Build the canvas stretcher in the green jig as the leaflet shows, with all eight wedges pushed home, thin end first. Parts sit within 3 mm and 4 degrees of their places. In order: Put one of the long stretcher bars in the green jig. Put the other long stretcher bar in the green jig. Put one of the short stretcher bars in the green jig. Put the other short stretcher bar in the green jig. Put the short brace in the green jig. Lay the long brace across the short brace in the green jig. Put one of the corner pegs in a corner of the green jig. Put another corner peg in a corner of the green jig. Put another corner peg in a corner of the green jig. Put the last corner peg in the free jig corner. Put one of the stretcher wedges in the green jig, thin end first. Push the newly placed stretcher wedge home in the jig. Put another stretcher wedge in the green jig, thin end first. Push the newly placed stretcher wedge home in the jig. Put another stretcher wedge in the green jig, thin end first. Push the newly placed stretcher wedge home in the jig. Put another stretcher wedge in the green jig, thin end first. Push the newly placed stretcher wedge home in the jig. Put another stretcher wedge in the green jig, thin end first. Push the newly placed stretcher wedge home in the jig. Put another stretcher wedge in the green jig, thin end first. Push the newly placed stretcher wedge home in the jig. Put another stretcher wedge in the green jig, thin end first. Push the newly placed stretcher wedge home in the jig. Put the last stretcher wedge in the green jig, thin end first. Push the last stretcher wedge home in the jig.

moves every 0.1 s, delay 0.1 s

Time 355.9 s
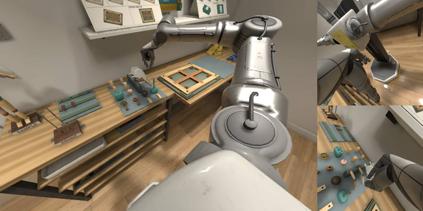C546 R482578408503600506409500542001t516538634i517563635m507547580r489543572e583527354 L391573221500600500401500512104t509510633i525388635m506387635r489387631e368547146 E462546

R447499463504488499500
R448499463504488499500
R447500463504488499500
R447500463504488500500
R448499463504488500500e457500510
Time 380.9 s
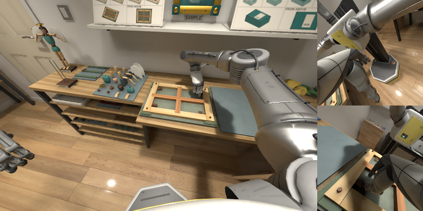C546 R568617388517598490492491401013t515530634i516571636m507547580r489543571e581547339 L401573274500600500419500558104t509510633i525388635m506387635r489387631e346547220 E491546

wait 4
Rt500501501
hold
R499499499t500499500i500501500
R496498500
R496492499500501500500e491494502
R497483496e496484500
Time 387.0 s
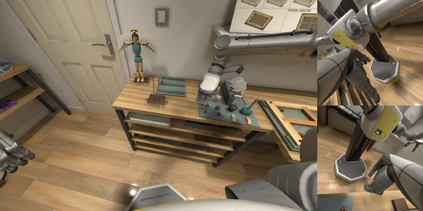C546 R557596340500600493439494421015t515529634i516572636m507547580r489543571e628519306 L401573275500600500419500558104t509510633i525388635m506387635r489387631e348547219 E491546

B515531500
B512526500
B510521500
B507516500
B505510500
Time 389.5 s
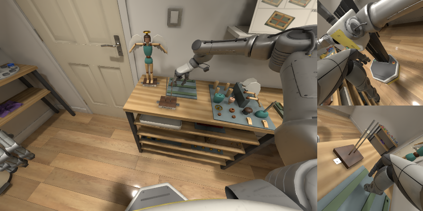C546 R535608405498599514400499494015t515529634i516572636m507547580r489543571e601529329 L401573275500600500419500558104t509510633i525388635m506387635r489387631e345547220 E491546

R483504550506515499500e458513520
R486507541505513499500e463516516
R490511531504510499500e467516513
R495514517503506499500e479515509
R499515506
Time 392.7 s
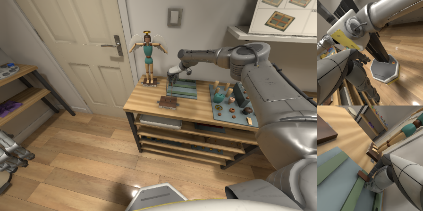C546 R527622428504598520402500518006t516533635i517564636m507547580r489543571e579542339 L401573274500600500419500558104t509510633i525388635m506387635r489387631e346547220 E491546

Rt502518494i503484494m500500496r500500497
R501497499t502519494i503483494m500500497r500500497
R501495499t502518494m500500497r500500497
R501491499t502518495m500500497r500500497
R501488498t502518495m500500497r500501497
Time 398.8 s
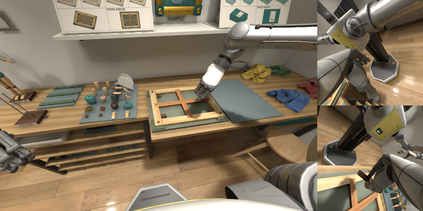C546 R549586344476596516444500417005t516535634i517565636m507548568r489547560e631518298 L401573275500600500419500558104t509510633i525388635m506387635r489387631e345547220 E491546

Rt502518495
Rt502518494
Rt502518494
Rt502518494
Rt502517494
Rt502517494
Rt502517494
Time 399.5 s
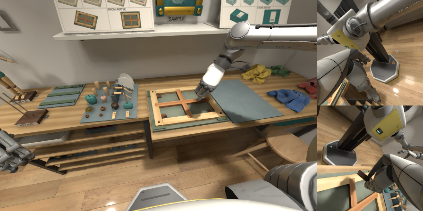C546 R550586344476596516444500417005t516535634i517565636m507548568r489547560e631518298 L401573275500600500419500558104t509510633i525388635m506387635r489387631e345547220 E491546

R502500499t502518494
R509503499500496500500t502518495
R518507498500492501500t502518495
R530512498501487501500t502518494
R540517498501482501500t502518494
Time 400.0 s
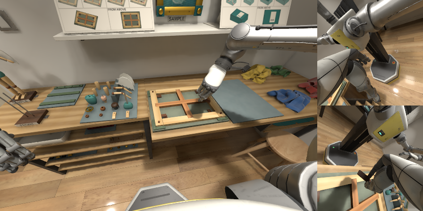C546 R553587343475596515448500414005t516535634i517565636m507548568r489547560e632519298 L401573275500600500419500558104t509510633i525388635m506387635r489387631e345547220 E491546

R544525504501477501500t502518494
R541533511501473502500t502517494e493513517
R524536521500474501500t502517494
R507536528500478501500t502517494
R497534524500484500500t502518494
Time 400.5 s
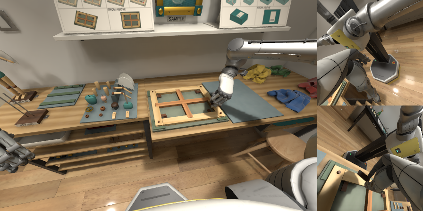C546 R571601348467594504486500401005t516535634i517565636m507548568r489547560e631525303 L401573275500600500419500558104t509510633i525388635m506387635r489387631e345547220 E491546

R497531515500490500500t502518494
R499525507500496501500t502518495
R500518502t502517495
R500510499t502518494
R500503499500500500500t502518494
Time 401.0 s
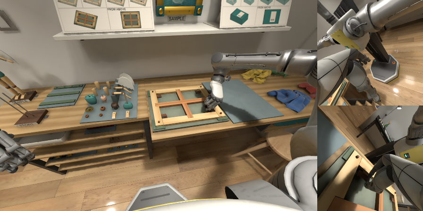C546 R571616355464593497502498400005t516535634i517565636m507548568r489547560e624534313 L401573275500600500419500558104t509510633i525388635m506387635r489387631e345547220 E491546

Rt502518494
Rt502518494
Rt502518494 E499500
Rt502517494 E484500
Rt502517494 E456500
Rt502517494 E422500
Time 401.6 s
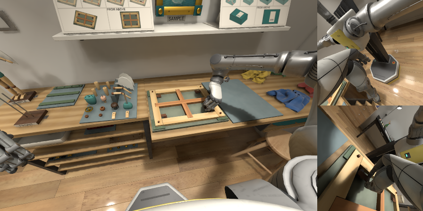C546 R569617356465593497504498400005t516535634i517565636m507548568r489547560e623535315 L401573274500600500418500557104t509510633i525388635m506387635r489387631e345547218 E490546

Rt502518494 E393500
Rt502518495 E379500
Rt502518495 E385500
Rt502518494 E408500
Rt502518494 E443500
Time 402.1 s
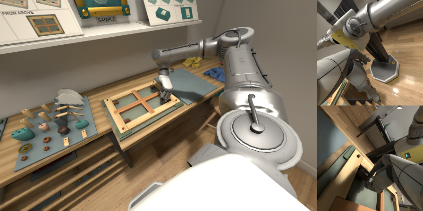C546 R499617373470593480551498414005t516535634i517565636m507548568r489547560e565535363 L391573219500600500401500510104t509510633i525388635m506387635r489387631e369547144 E461546

hold
Rt502517494
Rt502517494
Rt502517494
Rt502518494
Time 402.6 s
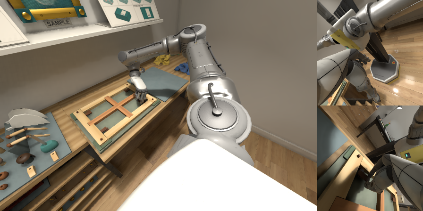C546 R470617369475593475567498426005t516535634i517565636m507548568r489547560e537535373 L395573198500600500400500491104t509510633i525388635m506387635r489387631e388547120 E450546

hold
Rt502518495
R501499501t502517495e496498500
R501500502499501500500t502518494
R501500502
R502500502498501500500
R502500501499500500500t502517494
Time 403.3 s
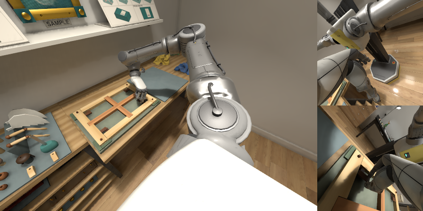C546 R470617370475593474567497426005t516535634i517565636m507548568r489547560e536535373 L395573198500600500400500491104t509510633i525388635m506387635r489387631e388547120 E450546

R503500501t502517494
R503500502t502517495
R504500503t502518494
R505500504
R505500504
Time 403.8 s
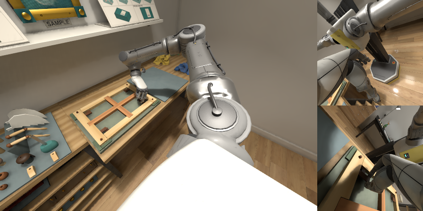C546 R471618371475593473567497426005t516535634i517565636m507548568r489547560e537535374 L395573198500600500400500491104t509510633i525388635m506387635r489387631e388547120 E450546

hold
hold
Rt502517495i502484494
Rt501508498i501492498
Rt500500499i501500500
Rt500499500i500501500
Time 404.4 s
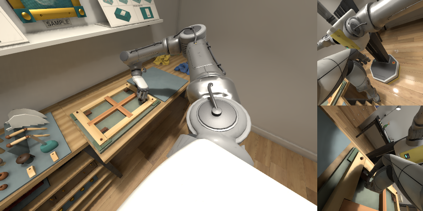C546 R472618372475593473567497426006t516535634i517565636m507548568r489547560e537535373 L395573198500600500400500491104t509510633i525388635m506387635r489387631e388547120 E450546

hold
Ri500500499
Rt500499500i500501500
Rt499496500i499504500
Ri499504500
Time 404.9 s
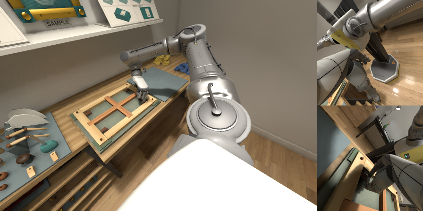C546 R472618372475593473567497426009t516533634i517567636m507548568r489547560e537535373 L395573198500600500400500491104t509510633i525388635m506387635r489387631e388547120 E450546

Rt500498500i500504500m500499503r500498503
Rt500501500i500501500m500497505r500497507
R499500498t500501500m500499507r500497507
R497500495r500499506
R495499493m500500503r500500504
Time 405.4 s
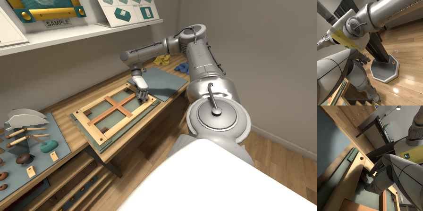C546 R472618372475593473567497426013t515530634i516572636m507546573r489543567e537535373 L395573198500600500400500491104t509510633i525388635m506387635r489387631e388547120 E450546

R494499493m499500502
R493499496503500497500m499500502
R493499499509499492500m500500502r500500501
R493499501513498488500m500500503e475491499
R493499501514498487500e472493499
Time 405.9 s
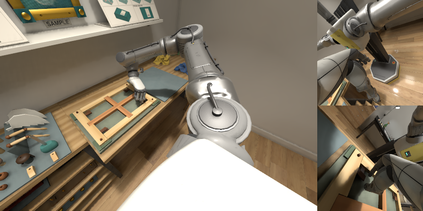C546 R469618370480596478567497426013t515530634i516571636m507546577r489543571e533535373 L395573198500600500400500491104t509510633i525388635m506387635r489387631e388547120 E450546

R493499502514498487500m500501502e472494498
R493500502514498487500
R493500502514498487500
R493501501514498487500
R495501501511498490500
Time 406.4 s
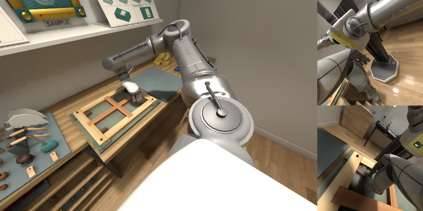C546 R466618373504600503569500428013t515530634i516571636m507547580r489543571e519532372 L395573198500600500400500491104t509510633i525388635m506387635r489387631e388547120 E450546

hold
R501499500
hold
hold
hold
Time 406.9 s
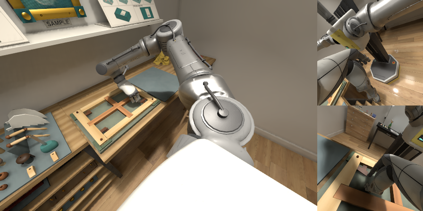C546 R465619373512598513571500429013t515530634i516571636m507547580r489543571e514532371 L395573198500600500400500491104t509510633i525388635m506387635r489387631e388547120 E450546

hold
R501501500
hold
R501500499
hold
hold
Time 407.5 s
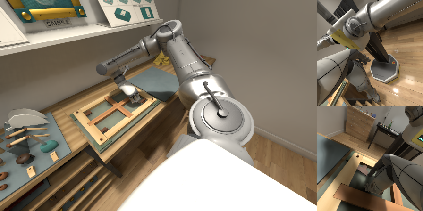C546 R464619373512598513571500429013t515530634i516571636m507547580r489543571e514532371 L395573198500600500400500491104t509510633i525388635m506387635r489387631e388547120 E450546

R503499501
R504499502501500501500
R506499502
R506498502
R506497502
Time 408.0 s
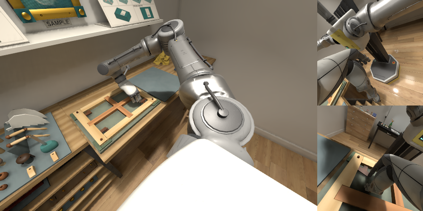C546 R466619374511598513571501429013t515530634i516571636m507547580r489543571e515532372 L395573198500600500400500491104t509510633i525388635m506387635r489387631e388547120 E450546

R506498502
R506498502
R507498502
R506499502
R504499502
